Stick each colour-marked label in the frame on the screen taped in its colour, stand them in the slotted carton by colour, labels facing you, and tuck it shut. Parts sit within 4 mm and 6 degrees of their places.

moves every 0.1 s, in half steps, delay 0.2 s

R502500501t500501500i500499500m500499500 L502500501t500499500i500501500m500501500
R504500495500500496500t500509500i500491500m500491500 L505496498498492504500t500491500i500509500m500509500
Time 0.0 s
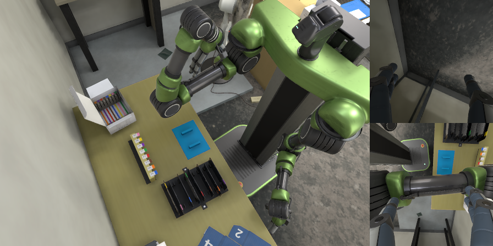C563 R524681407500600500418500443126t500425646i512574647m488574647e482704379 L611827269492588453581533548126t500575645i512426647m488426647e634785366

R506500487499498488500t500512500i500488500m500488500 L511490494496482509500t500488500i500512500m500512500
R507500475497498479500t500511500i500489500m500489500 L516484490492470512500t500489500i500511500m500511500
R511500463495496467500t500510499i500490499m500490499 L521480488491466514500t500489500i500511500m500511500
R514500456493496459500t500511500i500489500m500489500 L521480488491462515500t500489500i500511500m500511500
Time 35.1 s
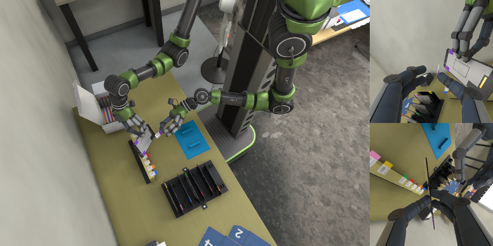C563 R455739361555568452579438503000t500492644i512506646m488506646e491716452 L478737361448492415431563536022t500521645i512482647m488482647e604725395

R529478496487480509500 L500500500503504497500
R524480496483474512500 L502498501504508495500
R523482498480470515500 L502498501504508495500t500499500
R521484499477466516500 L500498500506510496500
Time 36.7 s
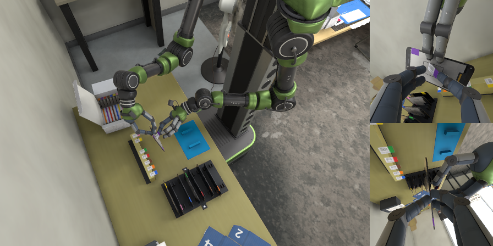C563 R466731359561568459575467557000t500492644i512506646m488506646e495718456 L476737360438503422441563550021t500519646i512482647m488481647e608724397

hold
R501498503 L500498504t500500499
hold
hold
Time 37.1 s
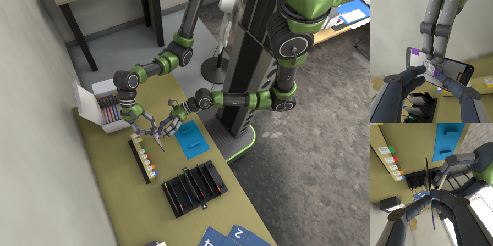C563 R466731359561568459575467557000t500492644i512506646m488506646e495718456 L476737360438503422441563550021t500519646i512482647m488481647e608724397

hold
hold
R498498508496490500500 L502500501500502500500t500500501
R499496513489482499500 L502498501501504498500
R500494513486476502500 L502498501503504499500
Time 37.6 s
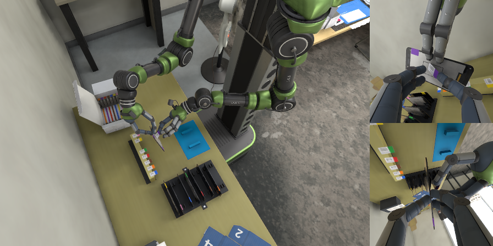C563 R466731359561568459575467557000t500492644i512506646m488506646e495718456 L476737361438503422441563550021t500519645i512482647m488481647e608724397

R506494511482474505500 L500498500503506497500
R509494509483474508500 L500498500503506497500
R510494507482476509500 L502498501503506497500
R507494503485478508500 L502498501503506497500
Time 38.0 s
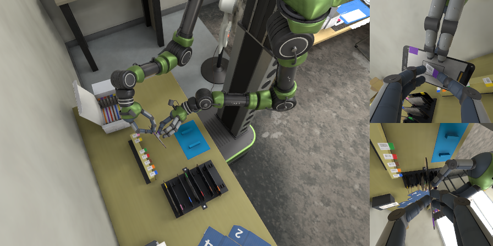C563 R466731361565566462567473569000t500492644i512506646m488506646e494718457 L476737360436505424443563552021t500519646i512482647m488481647e608724398

R505496503488482508500
R504496502493488506500 L502498501503504499500
R503498503497492503500 Lt500503500i500497500m500498500
R504498502497496501500 Lt500504500
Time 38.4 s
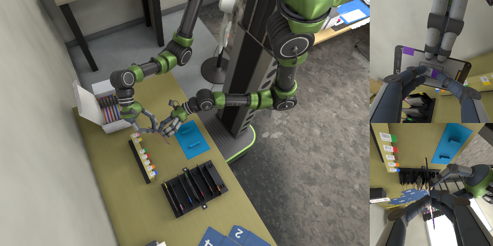C563 R467730362566566465559482578000t500492644i512505646m488506646e493718457 L476737360433507426445563555021t500519646i512482647m488481647e609724399

R504496502 Li500497500m500498500
R504496500 Lt500503500i500498500
Lt500500499i500498500
Lt500499500
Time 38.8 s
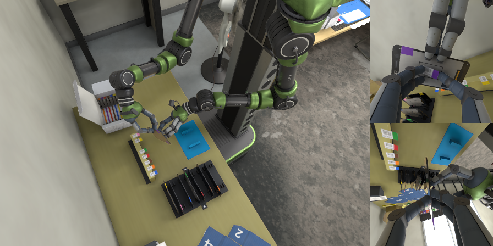C563 R467730362567566466558483580000t500492644i512506646m488505646e493718457 L476737360433508426446563556026t500523646i512479647m488480647e609724399

hold
hold
R504488502499496502500
R504478500498494504500 L500498500501500498500i500501500
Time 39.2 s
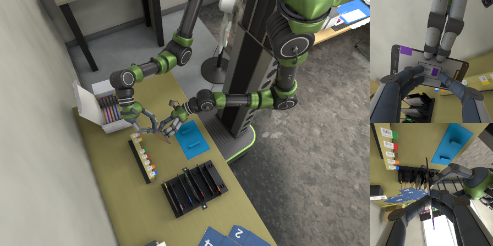C563 R467730361567566466558484580000t500492644i512506646m488505646e493718457 L476737360433508426446563556027t500522646i512478647m488479647e609724399

R505474498498494504500
R504476495 L502500501
R493484486 L507500508
R481492474 L513498515i500501500
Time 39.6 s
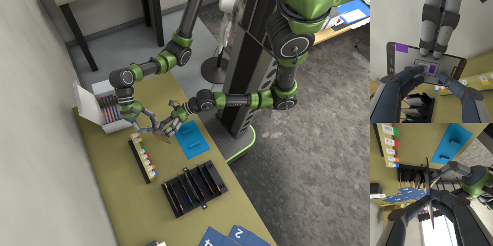C563 R468727361566567467556485582000t500492644i512506646m488505646e492718455 L476737360433509426446563556026t500522646i512478647m488479647e609724399

R481496476 L513498515
hold
hold
hold
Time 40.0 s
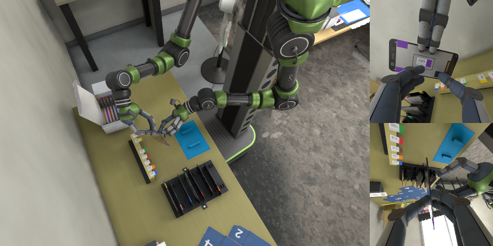C563 R465726357567567467555485582000t500492644i512506646m488505646e490715452 L477737362433509426446563556026t500522646i512479647m488479647e611724398

hold
R482500496 L513496491512492503500t500495500i500504500m500504500
R463500494499500502500 L527494480524482505500i500505500m500505500
R448494502498504510500 L538492467535474505500t500494500i500505500m500505500
R444488516497508516500 L542492462540472505500t500497499i500502499m500502499
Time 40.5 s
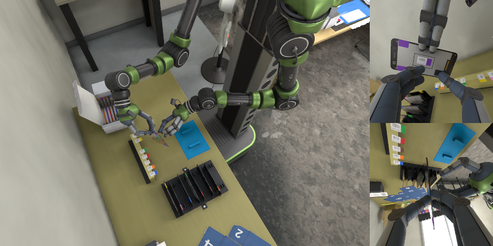C563 R464726357566567467556485582000t500492644i512506646m488505646e489715452 L478737362433509426446562557025t500522646i512480647m488480647e611723399

R446484535497512525500 L545494461540470505500t500491497i500506498m500506498
R450482550497516530500 L546496462540468505500t500497499i500502500m500502500
R452480557498518532500 L546496462540468508500t500493498i500505499m500505499
R452482560499518530500 L545498461540468508500t500503501i500499501m500499501
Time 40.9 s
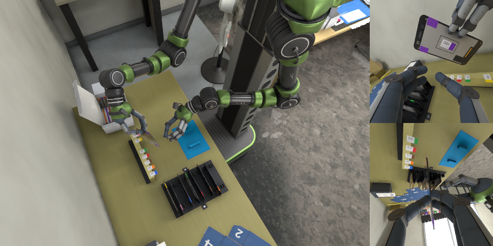C563 R454725359558573464560491579000t500492644i512506646m488505646e487715453 L485737355446526420434546559010t500513644i512486645m488486645e612723401

R450484561502520529500 L545500459541468506500
R450488561504520530500 L544500458541468506500t500505502
R447488561506522529500 L544502458540470505500
R445492562509522528500 L545502459540470505500
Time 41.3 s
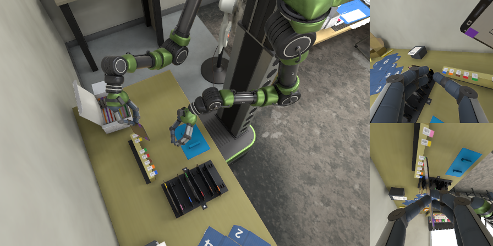C563 R446722368541581458569503572000t500492644i512506646m488505646e490718459 L493737348459543419422530555010t500514645i512486646m488486646e611723405

R445494562510522527500 L545504459540470505500
R445500562512522526500 L545504459541468506500
R443504562515522525500 L546508458541468506500
R443506562518522524500 L544508457541468506500
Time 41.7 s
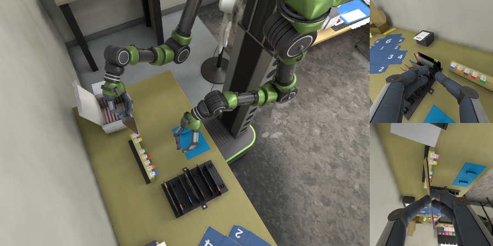C563 R436721378522588458576511564000t500492644i512506646m488505646e492720463 L500738341471560425413516547013t500516646i512486646m488486646e608724409

R442512559519522520500 L546510458540468505500
R442516559520522518500 L546512458540468505500
R443520557523522517500 L546514458540468505500
R443524555526522516500 L546516458541470506500
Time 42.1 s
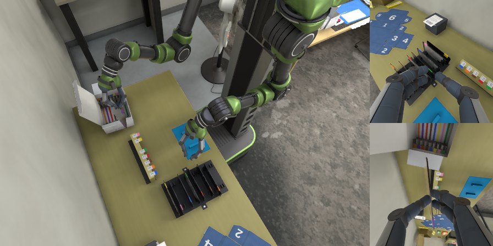C563 R427723387508593464581515556000t500492644i512506646m488505646e492720464 L507740335480573435406505535013t500516646i512486646m488486646e603725411

R444528554527522513500 L547516456541470506500
R443532551528520511500 L547516456541470506500
R444536549531518510500 L547518456540468505500
R445540547532516508500 L545520455540468505500
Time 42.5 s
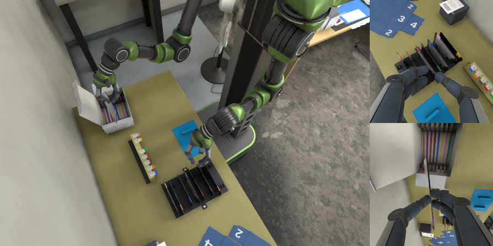C563 R417727396496597476586516548000t500492644i512506646m488505646e492720465 L514743328487586451402495518013t500516646i512486646m488486646e595726411

R448542544533516504500 L547522456540468505500
R450544541534514503500 L547524456541468506500
R457544535535512501500 L547526456541470506500
R462540531530510501500 L548528454541470506500
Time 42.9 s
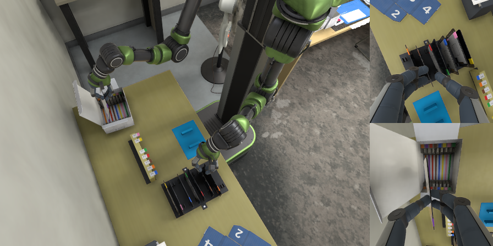C563 R407734405490599496591510541000t500492644i512506646m488505646e488718463 L522747321491596472401490496013t500516646i512486646m488486646e586728404

R475530521522508499500 L550528455540470505500
R484518515513504500500 L550530455540468505500
R494506508506502501500 L549530457540468505500
L546532458540470505500
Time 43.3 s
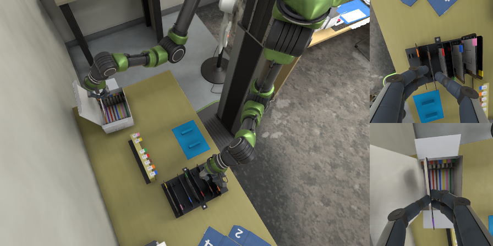C563 R401740409491599512593504538000t500492644i512506646m488505646e486717460 L529751314491599491403489479013t500516646i512486646m488486646e582728398

R501500503 L541528464533474504500
L533522471527480504500
L522514481517486501500
hold
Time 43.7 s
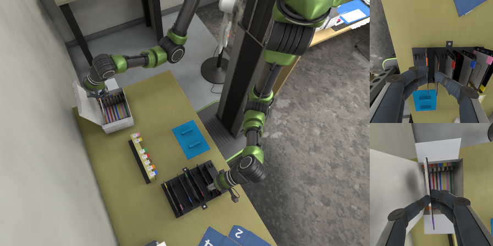C563 R400741410491598515593503537000t500492644i512506646m488505646e485716460 L537757307487598513409493460013t500516646i512486646m488486646e579728387

hold
L501498503500500500500
L501498503
hold
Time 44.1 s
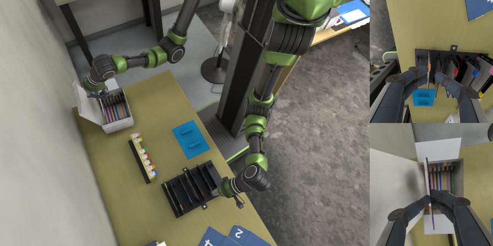C563 R400741410490598515593503537000t500492644i512506646m488505646e485716460 L539759305486597518411495455013t500516646i512486646m488486646e579728385

L501498503503500493500
L499500502510500478500
L497498501516500466500
L496500498522498457500
L496498498522498457500
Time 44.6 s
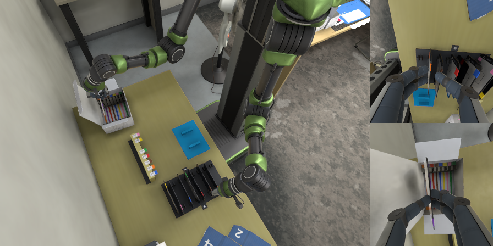C563 R400741410490598515593503537000t500492644i512506646m488505646e485716460 L539759306492597521410502456013t500516646i512486646m488486646e578727382

L496498498519498458500
L497496501515500467500
L499496502510500478500
hold
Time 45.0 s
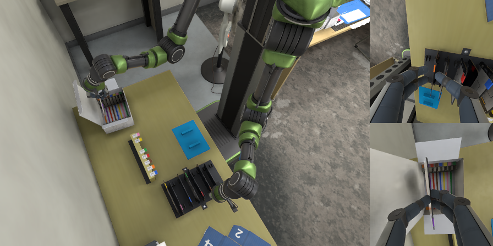C563 R400742410490598515593503537000t500492644i512506646m488505646e485716460 L539759305514593533415528457013t500516646i512486646m488486646e573725373

Rt500517492i500483492m500483491
hold
hold
R502514501 L499508502
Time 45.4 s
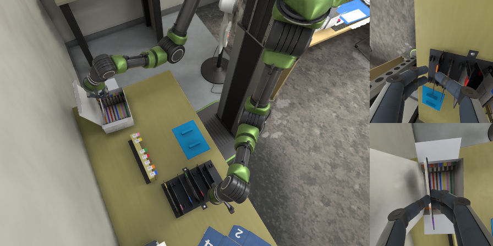C563 R400741410490598515593503537000t500492644i512506646m488505646e485716460 L539759305521591536417536458013t500516646i512486646m488486646e572724371

R501532498 L497516501
R503558497501500498500 L497528501
R504572495 L496534498
R503568495 L496538498
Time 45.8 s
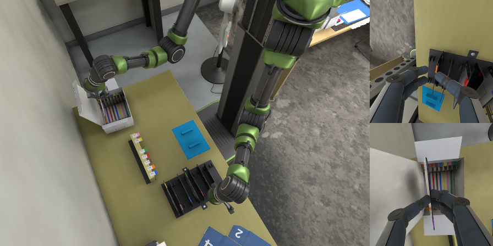C563 R400745410491598515593503537000t500492644i512505646m488505646e486717460 L538760305521591536417536458013t500516646i512486646m488486646e572724371

R503556495 L498538499
R501542494 L500536500
R500534496 L501532503t500495500i500504500m500504500
R496532498494500499500 L503522503
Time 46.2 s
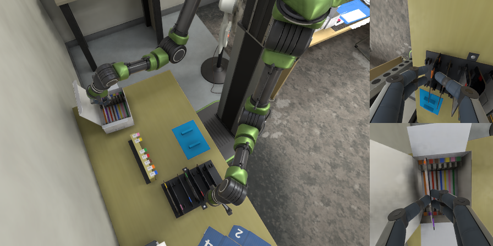C563 R401755409492598515593502537000t500492644i512505646m488505646e487718461 L538766305521591536417536458013t500516646i512486646m488486646e572724372

R492536503486500496500 Lt500497501i500504500m500505500
R486540511479500493500 Lt500496500i500505500m500499500
R482540516474500490500 L501500503t500495500m500499500
R487530514479500493500 Lt500499500i500501500m500502500
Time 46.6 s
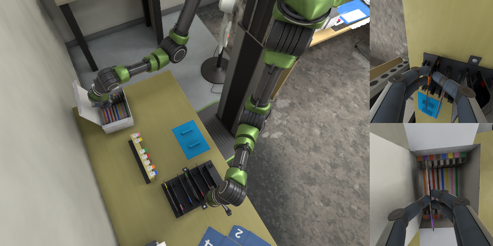C563 R400760408492599513593503537000t500491644i512505646m488505646e487718462 L538770305521591536417536458004t500510645i512489646m488488647e572725372

Lt500495497i500504498m500507498
Lt500488493i500511495m500513495
Lt500481488i500517491m500518491
Lt500482490i500516492m500517492
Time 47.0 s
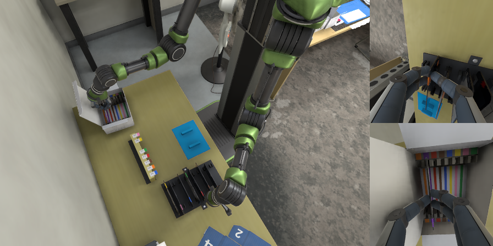C563 R398765409497600501593503536000t500491645i512505646m488505645e487719465 L538770305521591536417536458000t500506645i512490647m488489647e572725373

hold
Rt500509496i500492496m500492496 L504490502494498508500
R501498503t500499500i500499500m500499500 L506478505488498521500
R501496503t500498500i500501500m500501500 L510464507482498534500
R501494503t500498500i500503500m500503500 L514454509480500539500
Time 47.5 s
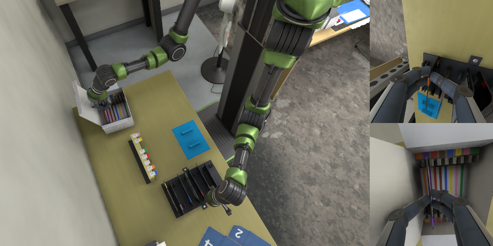C563 R398766409497600501593503536000t500491645i512505646m488505646e487719465 L538770305519592535416533457000t500505643i512492646m488490646e573725374

R507470503t500498500 L514436509481500535500
R517432506 L514410509486500525500
R539406502497502503500t500493500i500509500m500508500 L508390512491502515500
R564404495490506507500t500495500 L498382519493504510500
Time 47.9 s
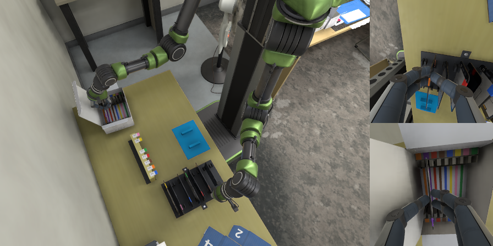C563 R398763410496600501593503536003t500487645i512508646m488508646e487719465 L540762306500597525412511454000t500505644i512492646m488491646e577727381

R589418484486510511500m500507501 L477394531490508511500
R606430476480514515500i500504500m500504501 L446420550484514515500
R613438471479516517500 L420444567480520519500
R616444468476516518500 L402460578476524524500
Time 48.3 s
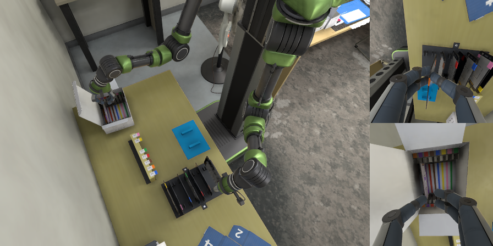C563 R406750409493600497594508534015t500482645i512515646m488514646e492721467 L539746308494598520411504456000t500505644i512492646m488491646e577727381

R618448464476518518500m500501500 L394466581473526525500
R617452462476518518500 L391470582472526527500
R617454457476518518500 L393470583472526527500
R618456455476518519500 L393470583472526527500
